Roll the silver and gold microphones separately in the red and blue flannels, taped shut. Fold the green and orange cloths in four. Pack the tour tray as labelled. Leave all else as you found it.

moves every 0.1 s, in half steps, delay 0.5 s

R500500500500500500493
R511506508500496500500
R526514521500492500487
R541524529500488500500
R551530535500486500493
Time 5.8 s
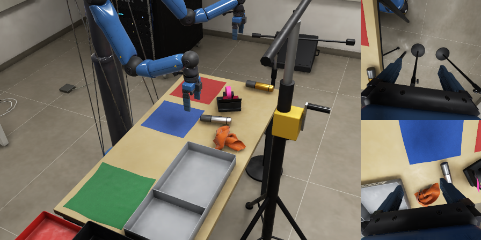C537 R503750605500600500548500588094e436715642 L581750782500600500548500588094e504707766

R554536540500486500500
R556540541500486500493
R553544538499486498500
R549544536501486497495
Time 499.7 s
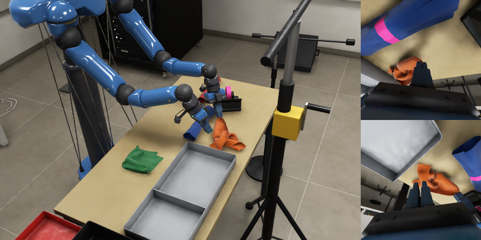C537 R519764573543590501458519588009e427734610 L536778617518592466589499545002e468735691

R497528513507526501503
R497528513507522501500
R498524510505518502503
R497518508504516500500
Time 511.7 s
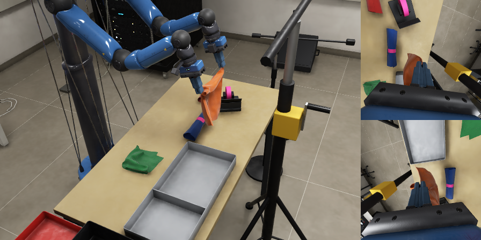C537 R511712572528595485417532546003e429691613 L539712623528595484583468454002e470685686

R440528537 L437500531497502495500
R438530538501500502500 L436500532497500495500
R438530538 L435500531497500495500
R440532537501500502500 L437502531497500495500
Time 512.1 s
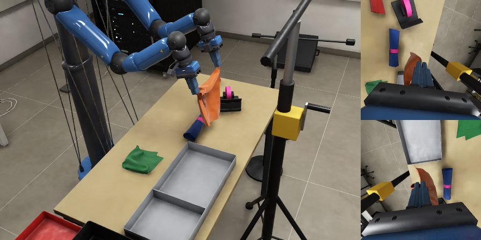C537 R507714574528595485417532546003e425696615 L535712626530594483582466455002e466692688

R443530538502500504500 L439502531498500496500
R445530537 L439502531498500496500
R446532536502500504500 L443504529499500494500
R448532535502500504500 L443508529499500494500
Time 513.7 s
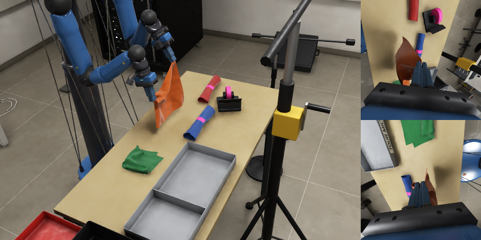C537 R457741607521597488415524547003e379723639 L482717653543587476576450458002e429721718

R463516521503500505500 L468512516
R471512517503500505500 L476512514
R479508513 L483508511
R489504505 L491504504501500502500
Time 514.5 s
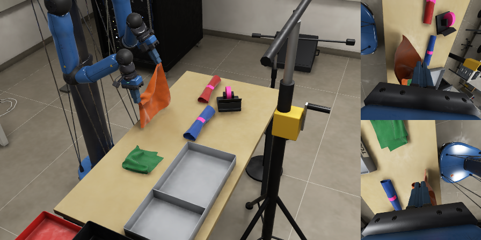C537 R437750619513599493414515548003e360724646 L464723662543587476576451458002e419724734

hold
hold
hold
hold
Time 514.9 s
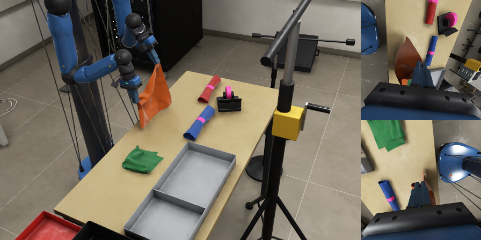C537 R436751619513599493414514548003e359724646 L463724663542588476577452457002e419724735

hold
hold
hold
hold
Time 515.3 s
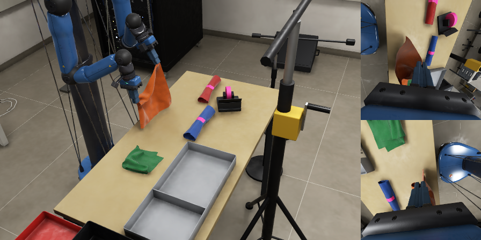C537 R436751619512599493414514548003e359724646 L463724663542588477577452457002e419724735

hold
hold
hold
R509506496502500504500 L511504495502500504500
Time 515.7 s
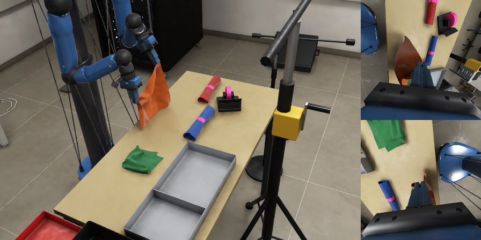C537 R436751619512599493414514548003e359724646 L463724663542588477577452457002e419724735

R520512490504500507500 L521510489504500507500
R530516485504500507500 L531516482505500511500
R536522482504500509500 L537520479508500512500
R537524479504500509500 L539522480508500512500
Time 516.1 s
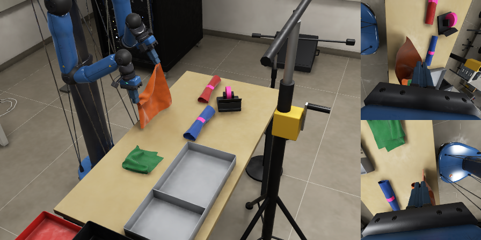C537 R436751619512599493414514548003e359724646 L463724663542588476577452457002e419724735

R535524480504500509500 L538524481506500513500
R534526483504500507500 L533524481506500513500
R534528483504500507500 L531526482506500513500
R534532483505500506500 L532528484506500513500
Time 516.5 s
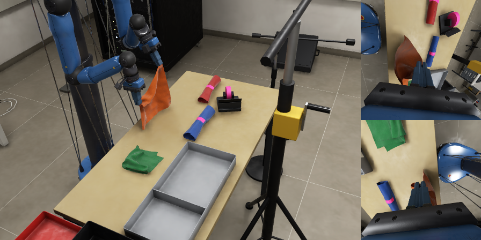C537 R440753617509600495413510549003e364724644 L467726661537590479579457456002e421724730

R536534482505500506500 L534530483506500513500
R537536479504500507500 L533532481506500513500
R537536479503500505500 L531532482505500511500
R534534483502500504500 L530530485505500511500
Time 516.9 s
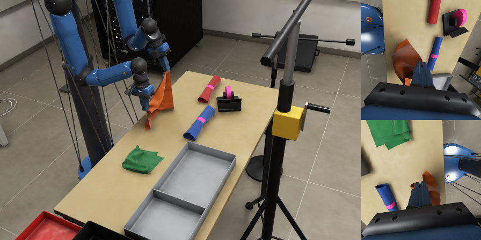C537 R448759613502600499413502549003e375723640 L476732656528595484583468454002e427722722

R530532485 L529530486505502511500
R529532486 L527530487506500508500
R529532486 L524530486506500508500
R529532486 L524530486504500509500
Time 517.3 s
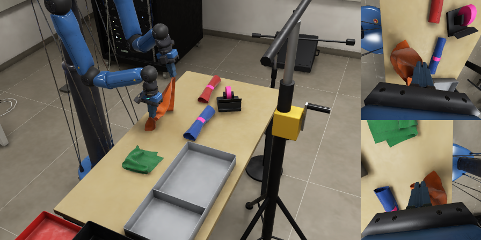C537 R455766609497600502413496549003e385722636 L482738653520597489585477453002e433720716

R527534487 L525530487504500509500
R525532487499500498500 L523530488504500509500
R523528488 L521528489504500507500
R520524490499500498500 L518524491503500505500
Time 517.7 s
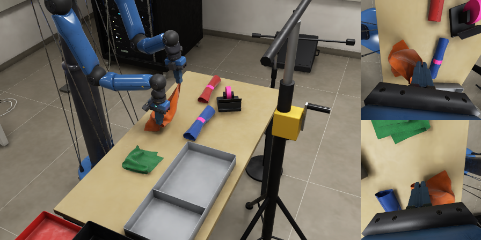C537 R462774605494600503413493549003e393719633 L489745649512599493587487452002e438717711

R516522492 L514520493503500505500
R514518493498500496500 L513516494503500505500
R511516495 L513516494502500504500
R509516496498500496500 L511514495502500504500
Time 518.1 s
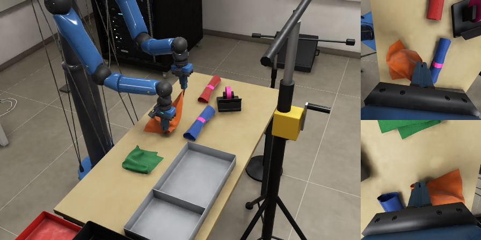C537 R469782602494600503413493549003e399717630 L495753645504600498587496451002e444714707

R511514495497500495500 L509514496502500504500
R509512496 L509512496502500504500
R507510496498500496500 L509510496
R505508497498500496500 L505506497501500502500
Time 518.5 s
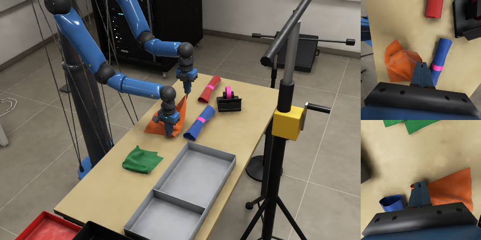C537 R473787600495600503413494549003e403715629 L498757644500600500587500451002e448712703

R502504499 L504504498
R500502500499500498500
hold
L499500498
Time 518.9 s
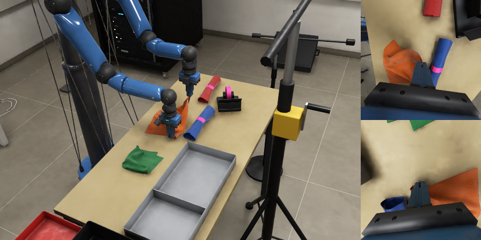C537 R475791599498600501413498549003e405714628 L501761642497600502587504451002e450709701

hold
L500500500
R499502498
hold
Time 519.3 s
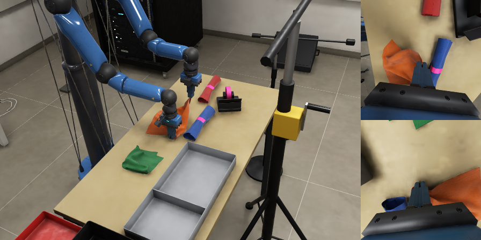C537 R476792598500600500413500549003e404714628 L502762642496600502587505451002e452708700

L502500499
hold
hold
hold
hold
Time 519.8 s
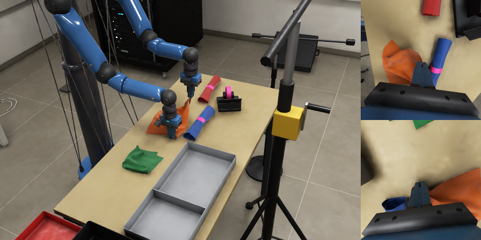C537 R476792598500600500413500549003e404714628 L502762642496600502587505451002e452708700

hold
R500504500498500501509
hold
R498502501
hold
R498500501500500500504
R496498502
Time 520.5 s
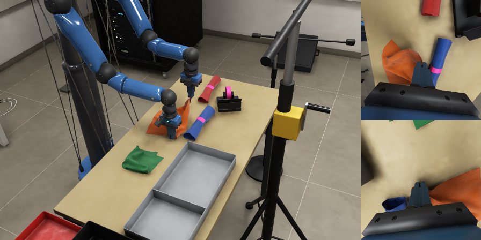C537 R476792598500600500413500549003e404714628 L502762642496600502587505451002e452708700

R495498503500500500504
R493498504
R493500504500500500504
R496500504
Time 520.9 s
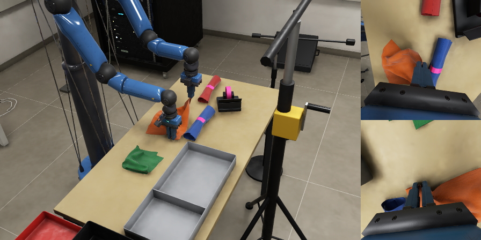C537 R476792598500600500413500549012e404714628 L502762642496600502587505451002e452708700

R497500504
R496500502
R496500502
hold
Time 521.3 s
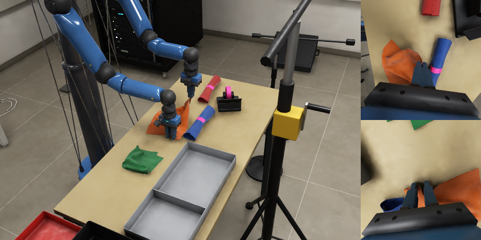C537 R475792599500600500413500549020e403715629 L502762642496600502587505451002e452708700

hold
hold
hold
R498498501509500496497
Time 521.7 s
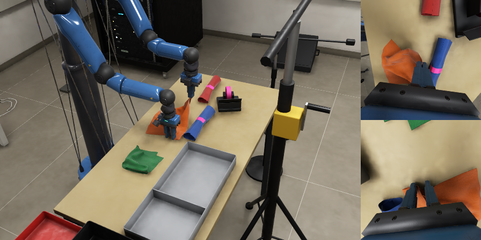C537 R474792599500600500413500549024e402715629 L502762642496600502587505451002e452708700

R499498498518500491493
R501500497519500488500
R504498498519500488490
R504500498520500490500
R504500496516500492497
